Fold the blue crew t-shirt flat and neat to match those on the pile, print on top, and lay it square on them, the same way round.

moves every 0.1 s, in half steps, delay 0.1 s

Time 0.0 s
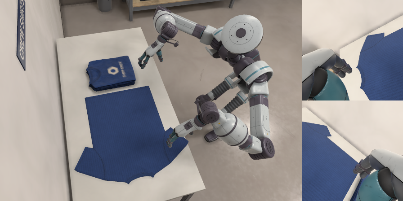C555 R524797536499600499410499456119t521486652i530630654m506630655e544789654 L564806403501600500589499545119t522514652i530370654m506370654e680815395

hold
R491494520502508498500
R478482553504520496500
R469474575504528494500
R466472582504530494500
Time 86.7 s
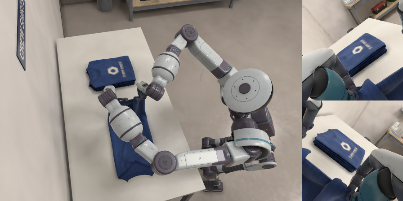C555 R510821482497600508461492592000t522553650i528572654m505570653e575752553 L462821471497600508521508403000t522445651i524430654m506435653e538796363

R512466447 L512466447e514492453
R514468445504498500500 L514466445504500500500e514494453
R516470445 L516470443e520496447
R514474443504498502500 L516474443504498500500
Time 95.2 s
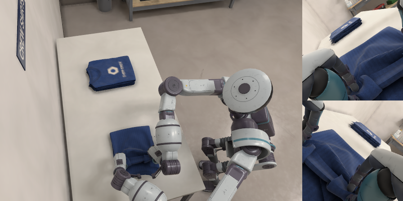C555 R530865397495599516454483587010t522544653i530574654m506574654e550780470 L481866386496598517523518404013t521459653i531426654m506425655e582808293

R498500506492498496500t500496500i500503500m500503500e491518530 L498498508490500498500t500501500i499498500m500499500
R500502506492496496500t500495500i500505500m500505500e489528531 L500504506490500496500t500504500i500496500m500496500
R498502506490498496500t500499500i500501500m500501500 L498504504492500496500t500503500
R498506504492498496500t500496500i500503500m500503500 L498508504492500496500t500505500i500494500m500494500
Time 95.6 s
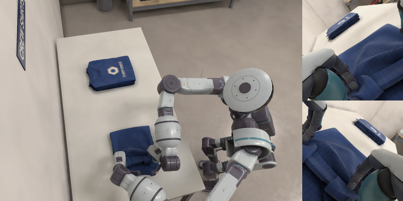C555 R530865398497599510452489587022t521537653i530579655m506580654e548784476 L482867387497599510523510403020t521462653i530422654m506422654e579805295

R496498502492498498500t500498500 L496494506492500498500t500502500i500497500m500498500
R500502504492498498500t500495500i500505500m500505500 L500500506492500498500t500504500i500495500m500496500
R500502506490498496500t500498500i500502500m500502500 L500502506492500498500i500498500m500498500
R498502506490498496500t500496500i500504500m500504500 L498502506490500496500t500506500i500495500m500495500
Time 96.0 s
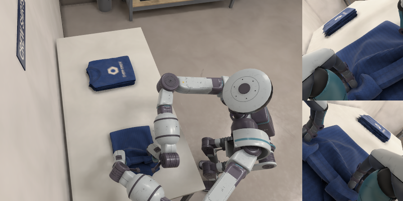C555 R530865399498600504451495587030t521533653i530583655m506583654e547785481 L481867388499600505523505403029t521467653i530417654m506417654e577804297

R496502504494498498500t500495500i500505500m500505500 L498502504i500495500m500495500
R500500502498498498500 L498500504
hold
hold
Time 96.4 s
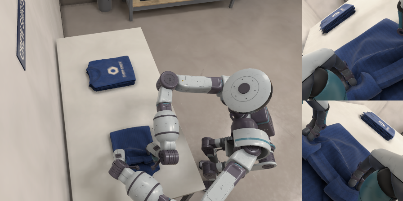C555 R529865399500600500449500586039t521529653i530588655m506588654e547786485 L481867388500600501523501403039t521471653i530412654m506412654e575803299

hold
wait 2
R500500502 L502498502t501501500
R500500504
hold
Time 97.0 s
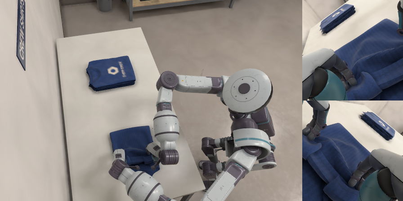C555 R529865399500600500449500586040t521528653i530588655m506588654e547786485 L481867388500600501523501403040t521472653i530412654m506412654e575803299

hold
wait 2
R500504498494500498500 L500504498494500498500
R500506498490500496500 L500506498490500496500
R500508500488500497500 L500506500488500497500
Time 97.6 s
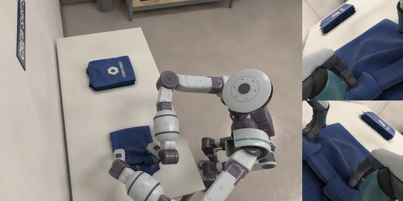C555 R529866399500600499449501586040t521528653i530588655m506588654e547786486 L481867388500600499523499403040t522472653i530412654m506412654e575802299

R502508502488500497500 L500508498486500497500e490482510
R504508500488500497500 L500508496486500497500
R504506498488500497500e499498522 L502506496488500497500
R503504488 L504506490e498494502
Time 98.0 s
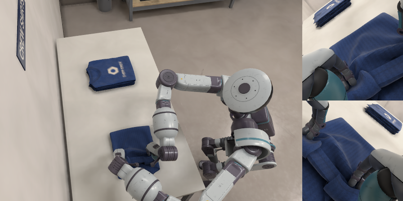C555 R530867399503600490449510586040t521528653i530588655m506588654e546789491 L481868387503599490523490403040t522472653i530411654m506412654e572799302

R505500482e499512488 L505502480i500501501
R507498474e499518480 L505496474
R509504476e499516478 L509506474
R505502478 L507502478i499501500
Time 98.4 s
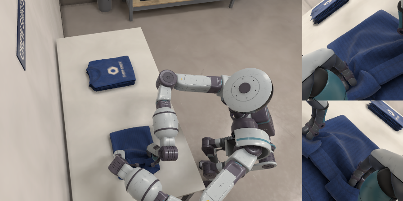C555 R531868396504599487449513585040t521528653i530588655m506589654e546790490 L482869384503599487523487404040t522472653i530412655m506412654e573798301

R505500478 L505500476
R507500476 L505500476
R507500476 L507500476
R507500476 L507500476
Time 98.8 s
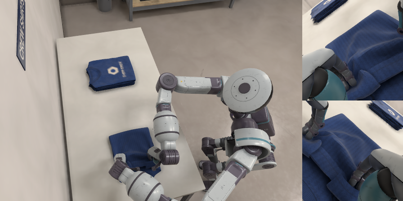C555 R532868391504599487449513585040t521528653i530588655m506589654e546791485 L483869379503599487523487404040t522472653i529412655m506412654e576799298

R507500476 L507502476i500501499
R507500478 L505502476i501501499
R507500478 L505502476
R507500476498500500500 L505500476i501500500
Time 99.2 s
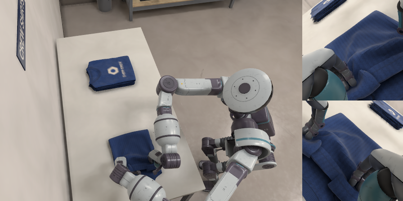C555 R534868386504599487449513585040t521528653i530588655m506589654e547791480 L485869374503599487523487404040t522472653i529412654m506412654e579800296

R507500476 L507500476
R507500478 L507502476
R507500478 L507502476m501500500
R507502476 L507500476i499500500
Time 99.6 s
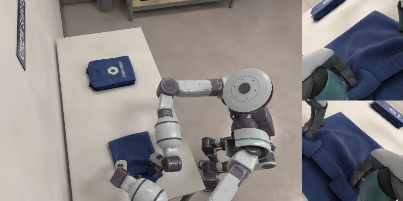C555 R535868381504599487450513585040t521528653i530588655m506589654e547792476 L486869369503599487523487404040t522472653i530412654m506412654e582801293

R507502476 L507500476e512492491
R507500476 L505502476e512494491
R505498478 L505498478
R503486486506500502500 L503484482504500500500m499501500
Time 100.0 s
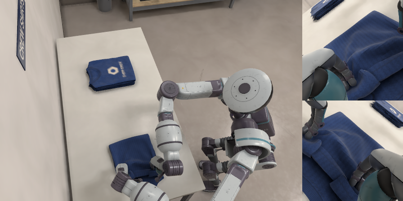C555 R536868376504599487450514585040t521528653i530588655m506589654e548792471 L487869364503599487523487404040t522472653i530412654m507412654e585800291

R502474492510500504500 L501470488508500502500
R502466496512500503500 L504464492512500503500m499500500
R502466496512500503500 L504462494512500503500
R502466496512500503500 L502462494512500503500
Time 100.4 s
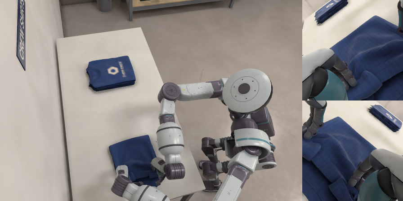C555 R537863374502600492449508586040t521528653i530588655m506589654e549789466 L488864361502600493523492403040t522472653i529412654m506412654e588800289

R502470496512500503500 L502466494512500503500
R500482498 L502480494
R500494498502500502500 L500492498
hold
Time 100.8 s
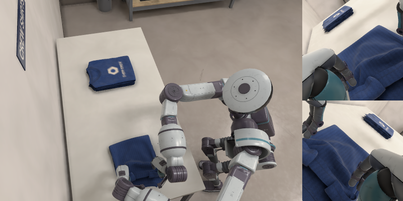C555 R537857374500600500449500586040t521528653i530588655m506589654e551785461 L488857360500600500523500403040t522472653i529412654m505412654e591801287

hold
hold
R495500514t501502500i500498500m500499500 L499500516498498500500t500499500m500501500e490488506
R489500529496502498500t501506499i500497499 L494500534496498498500t500497500i500501500
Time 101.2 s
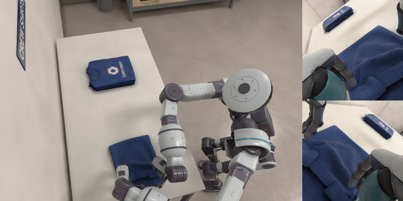C555 R537857374500600500449500586040t521528653i530588655m506589654e551785461 L488857360500600500523500403040t522472653i529412654m505412654e591801287

R482498541494506498500t501513497i500493498m500496499 L490500550494500498500t501486498i500508499m501505499
R480500547494506496500t500503500i500497500m500497500 L488504555494500498500t500498500i500502500m500503500
R482500545494506496500i500498501m500496500 L488502553494500498500t499499500i500503500m500504500
R484502541492506496500t500499501i500501501m500499500 L490502548492498498500t500498500i500502500m500501500
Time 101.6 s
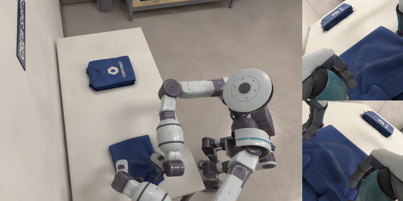C555 R534857381501600497452503588027t522537652i530583654m506585654e549784470 L487858369501600496524496403027t522464652i529417654m506416654e586798291

R486500535492506496500t501513497i500492498m500495499 L492502544492498498500t500501500i500500501
R487500531492506496500t500501500i500498500m500498500 L494502536492498498500t500499500i500502500m500503500e471482523
R491500520492508496500t500500501i500497501m500496501 L495504526492500498500t499498500i500504500m500504500e477486519
R495504514492506496500t500498501i500501501m500500501 L497506516492500498500t500497501i500505500m500504501e483494515
